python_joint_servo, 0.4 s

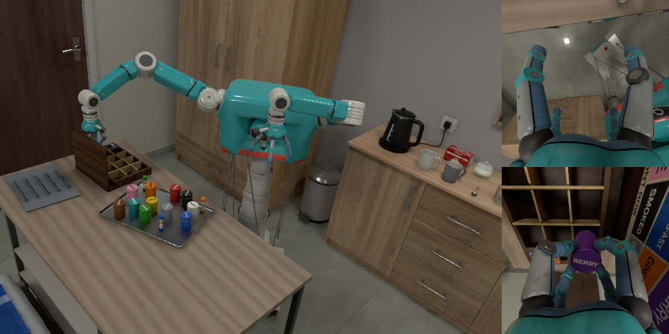R joints 40 117 -77 77 -53 65 -136, 235 -746 114, 0 1 -100, 18 -98 -1, 38, tips 0 -24 123, 25 0 123, 0 27 123, -26 0 122. L joints 113 35 -73 86 -66 97 -13, 417 31 308, 0 0 -100, 0 -100 0, 126, tips 0 73 123, 73 0 123, 0 -73 123, -73 0 123. Torso joints 420. Base. Camera 1819 7 1071, -86 -3 -51, -10 99 12
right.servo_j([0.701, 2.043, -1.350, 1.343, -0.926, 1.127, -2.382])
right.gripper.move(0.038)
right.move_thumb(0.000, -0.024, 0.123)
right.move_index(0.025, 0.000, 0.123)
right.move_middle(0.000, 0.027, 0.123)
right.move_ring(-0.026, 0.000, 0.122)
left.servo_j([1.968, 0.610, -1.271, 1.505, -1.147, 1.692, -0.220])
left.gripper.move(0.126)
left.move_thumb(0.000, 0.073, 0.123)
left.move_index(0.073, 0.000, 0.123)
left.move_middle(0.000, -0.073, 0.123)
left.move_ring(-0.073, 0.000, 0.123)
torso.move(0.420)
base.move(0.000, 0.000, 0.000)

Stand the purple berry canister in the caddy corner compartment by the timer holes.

right.servo_j([0.657, 1.977, -1.397, 1.334, -0.907, 1.020, -2.393])
right.gripper.move(0.024)
right.move_thumb(0.000, -0.022, 0.122)
right.move_index(0.023, 0.000, 0.122)
right.move_middle(0.000, 0.025, 0.122)
right.move_ring(-0.024, 0.000, 0.122)
left.servo_j([1.968, 0.611, -1.271, 1.506, -1.147, 1.692, -0.219])
